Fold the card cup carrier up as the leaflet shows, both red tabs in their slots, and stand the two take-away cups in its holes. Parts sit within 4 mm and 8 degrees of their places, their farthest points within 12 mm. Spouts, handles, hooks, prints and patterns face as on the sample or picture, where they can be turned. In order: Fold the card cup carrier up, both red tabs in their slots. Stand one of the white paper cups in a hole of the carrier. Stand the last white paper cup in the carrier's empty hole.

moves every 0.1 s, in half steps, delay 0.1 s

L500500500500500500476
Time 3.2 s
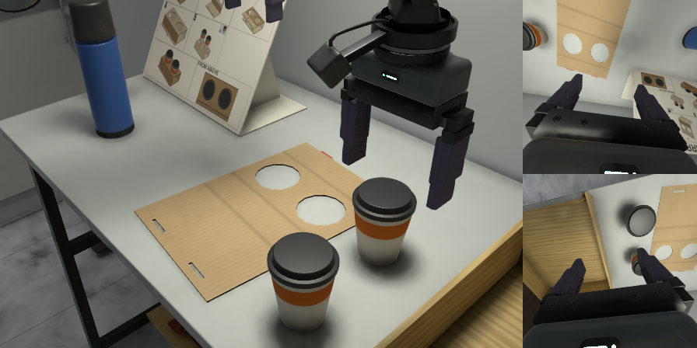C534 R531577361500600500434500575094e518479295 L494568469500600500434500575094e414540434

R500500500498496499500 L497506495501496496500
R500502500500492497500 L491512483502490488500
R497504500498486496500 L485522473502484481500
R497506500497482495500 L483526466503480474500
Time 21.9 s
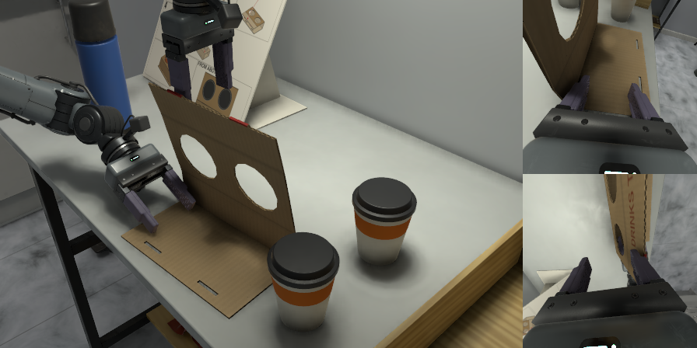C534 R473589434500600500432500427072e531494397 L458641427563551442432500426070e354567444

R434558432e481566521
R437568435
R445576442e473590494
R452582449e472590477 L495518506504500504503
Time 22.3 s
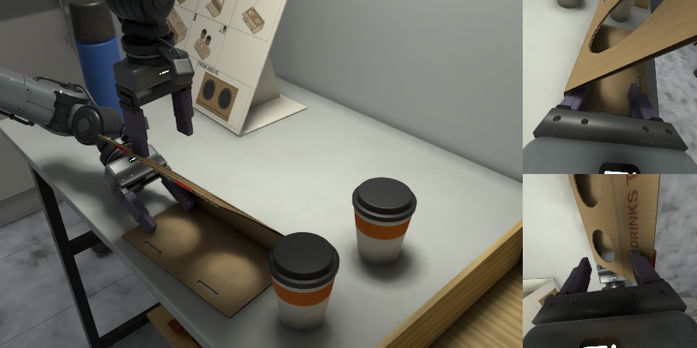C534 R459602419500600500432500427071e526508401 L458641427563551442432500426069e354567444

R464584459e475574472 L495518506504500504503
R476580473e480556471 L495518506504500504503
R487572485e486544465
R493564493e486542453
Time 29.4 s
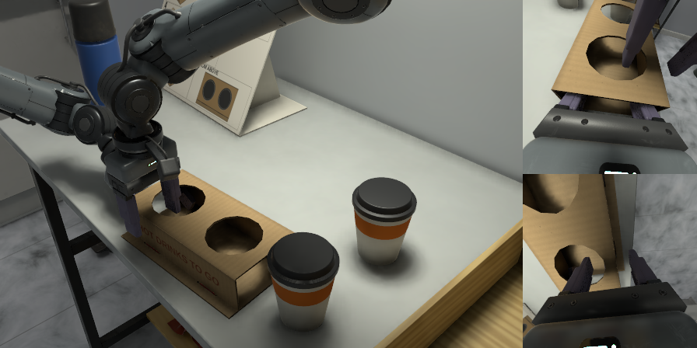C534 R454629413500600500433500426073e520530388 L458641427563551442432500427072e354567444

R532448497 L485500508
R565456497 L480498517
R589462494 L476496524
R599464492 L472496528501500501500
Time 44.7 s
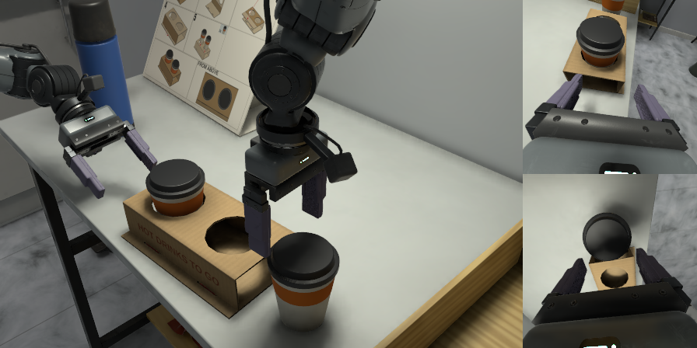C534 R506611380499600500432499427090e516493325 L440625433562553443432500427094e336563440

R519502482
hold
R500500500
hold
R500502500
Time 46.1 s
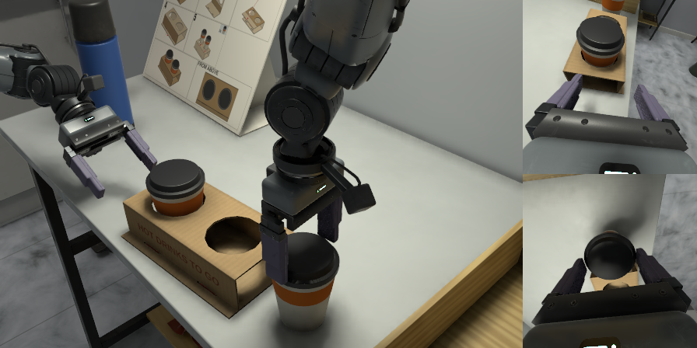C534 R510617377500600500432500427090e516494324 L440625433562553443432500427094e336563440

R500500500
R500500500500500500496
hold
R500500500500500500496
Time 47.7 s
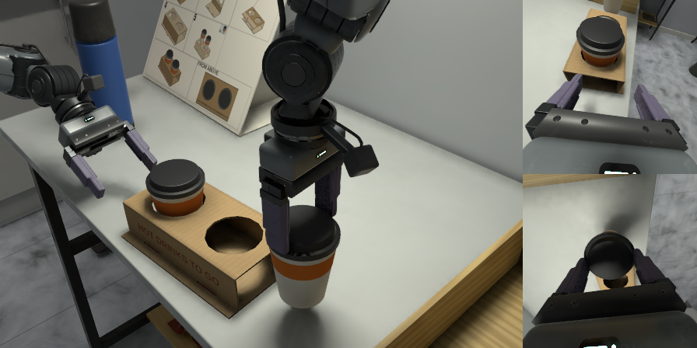C534 R509604377501600500432500427080e511489317 L440625433562553443432500427094e336563440

R447476555
R437496567
R431506570e567530596
R434506567e561530609
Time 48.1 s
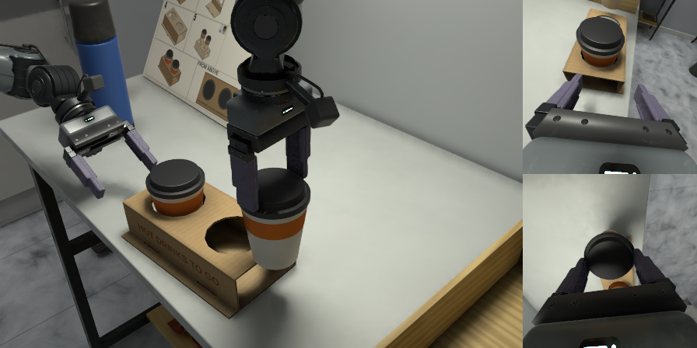C534 R499598388501600500432500427080e518492326 L440625433562553443432500427094e336563440

R447502552e544526594
R459502539500500503500e528520571
R480500519
R495500506
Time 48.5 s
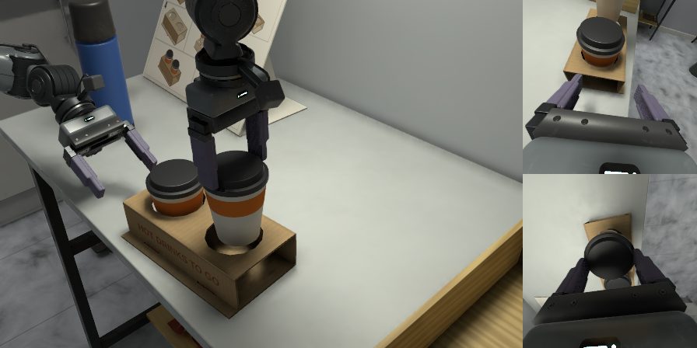C534 R487599400500600500432500427080e528498347 L440625433562553443432500427094e336562440

hold
hold
R500518500
R500538500
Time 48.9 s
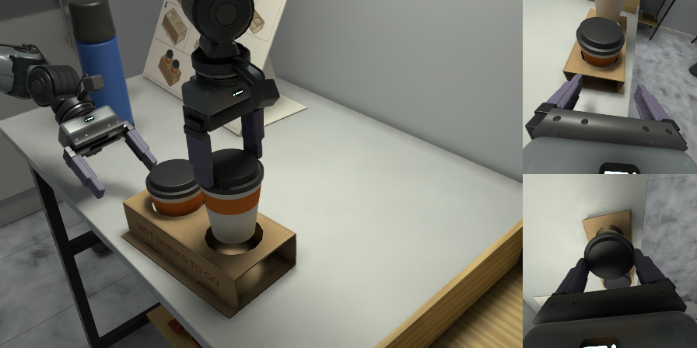C534 R486599401500600500432500427080e528498348 L440625433562553443432500427094e336562440

R499550499
R500552500
R500544500
R500534500
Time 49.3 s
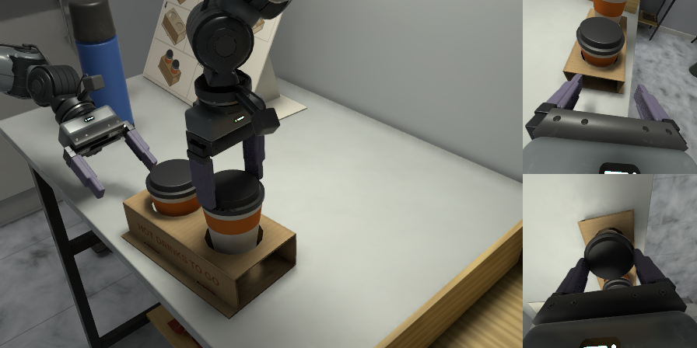C534 R486609401500600500432499427080e528503350 L440625433562553443432500427094e336562440

R500528500
R500522500
R500512500
R500506500500500500511
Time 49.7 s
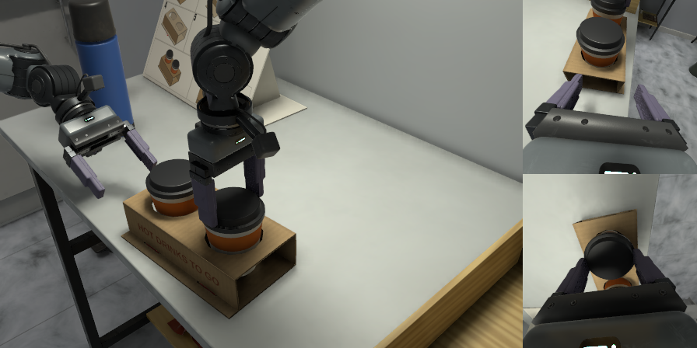C534 R486616401500600500432500427080e527506351 L440625433562553443432500427094e336562440

R500502500
hold
hold
hold
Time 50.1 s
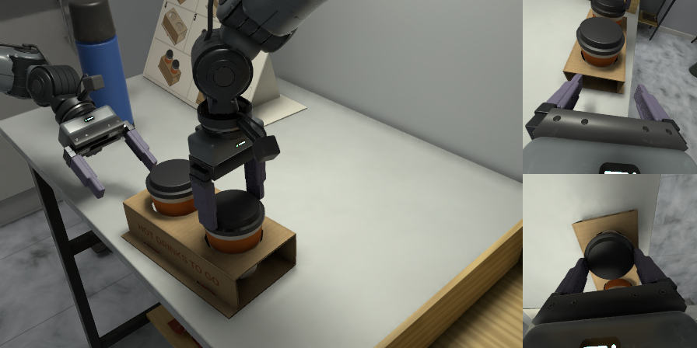C534 R486616401500600500432500427090e527507351 L440625433562553443432500427094e336562440

hold
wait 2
R500480500
R501458499500500500503
R506446497e502470489
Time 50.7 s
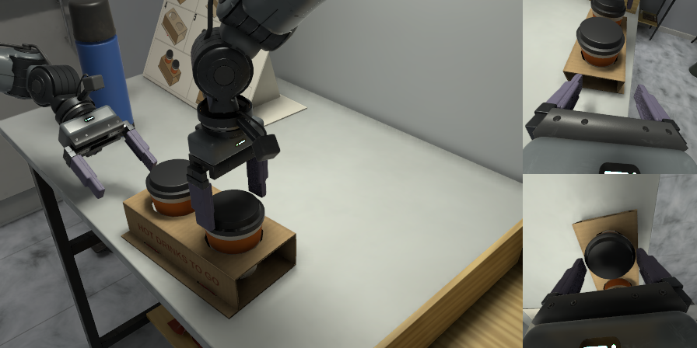C534 R486615401500600500432500427091e527506351 L440625433562553443432500427094e336563440

R510444492
R526444477
R539446463
R538456461
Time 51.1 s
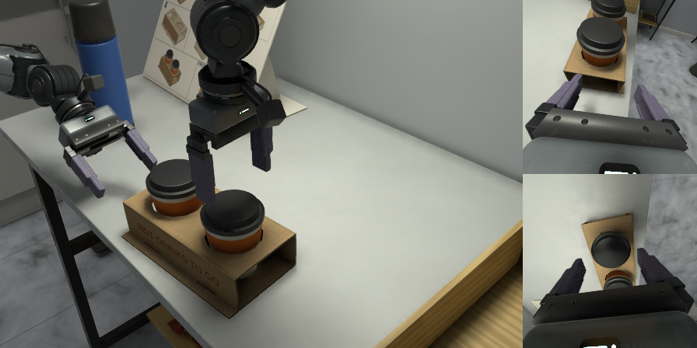C534 R489602398500600500432500427094e526498344 L440625433562553443432500427094e336563440

R527470473
R514484488
hold
hold
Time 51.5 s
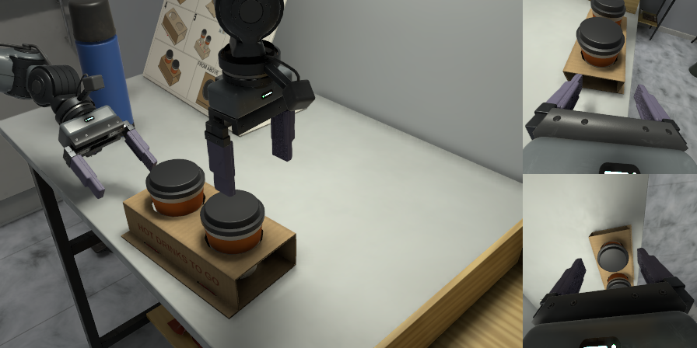C534 R495595392500600500432500427094e521493331 L440625433562553443432500427094e336563440

hold
hold
hold
hold
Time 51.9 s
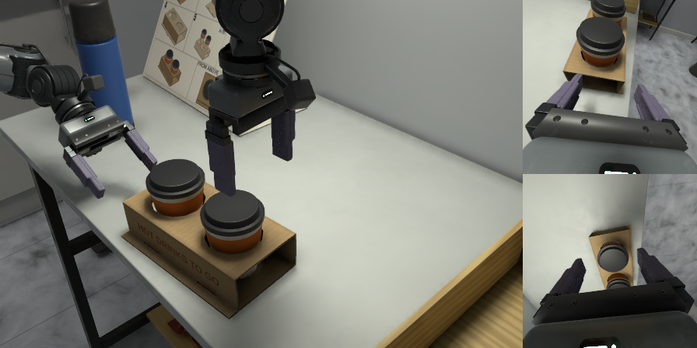C534 R495595392500600500432500427094e521493331 L440625433562553443432500427094e336563440

hold
hold
hold
hold
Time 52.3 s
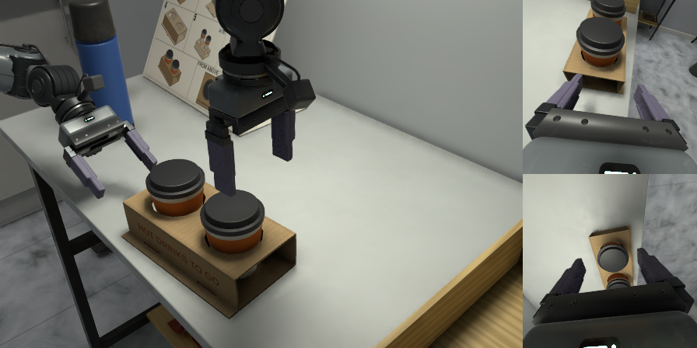C534 R495595392500600500432500427094e521493331 L440625433562553443432500427094e336563440

hold
hold
hold
hold
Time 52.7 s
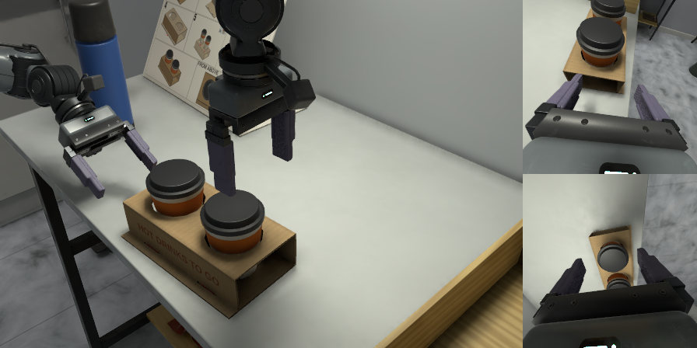C534 R495595392500600500432500427094e521493331 L440625433562553443432500427094e336563440

done
